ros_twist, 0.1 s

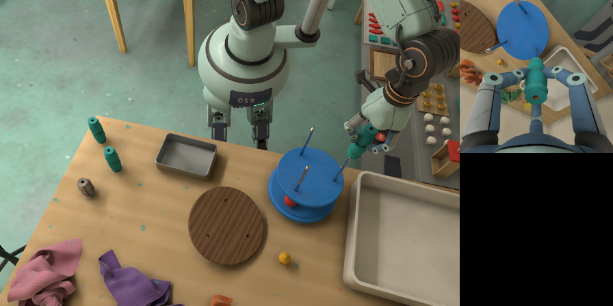R 445 171 339, -2 -1 -100, 14 99 -2, 26, tips 0 -21 146, 18 10 146, -18 10 146. Base. Camera 828 -226 962, -51 12 -85, 13 99 6

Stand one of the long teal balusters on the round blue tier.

twist: {linear: {x: -0.005, y: -0.002, z: -0.017}, angular: {x: 0.00, y: 0.00, z: 0.00}}
gripper: {position: 0.012}
thumb: {thumb_x: 0.000, thumb_y: 0.000, thumb_z: 0.000}
index: {index_x: 0.000, index_y: 0.000, index_z: 0.000}
middle: {middle_x: 0.000, middle_y: 0.000, middle_z: 0.000}
cmd_vel: {linear: {x: 0.000, y: 0.000}, angular: {z: 0.00}}
